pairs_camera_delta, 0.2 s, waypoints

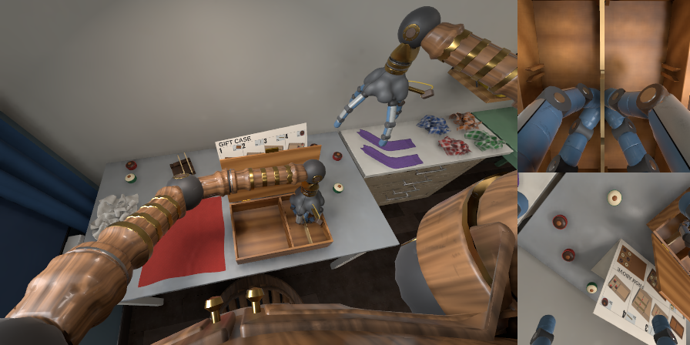R 385 -189 724, 0 56 83, -98 16 -11, 195, tips 0 -110 179, 109 0 179, 0 109 179, -109 0 179. L 193 200 881, 3 72 69, -57 58 -58, 4, tips 0 10 177, 11 -3 178, 1 -13 177, -10 0 177. Base. Camera 910, 0 -56 -83

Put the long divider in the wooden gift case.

R: position x=+0 y=+0 z=-1 rotation rx=+0.1 ry=+0.0 rz=+0.0 | L: position x=+0 y=-3 z=-5 rotation rx=+0.1 ry=+0.0 rz=+0.0 grip=-4 thumb thumb_x=+0 thumb_y=-17 thumb_z=-11 index index_x=-28 index_y=+3 index_z=-19 middle middle_x=-2 middle_y=+26 middle_z=-18 ring ring_x=+26 ring_y=+0 ring_z=-19 | base forward=+0 left=+0 turn_left=+0.0
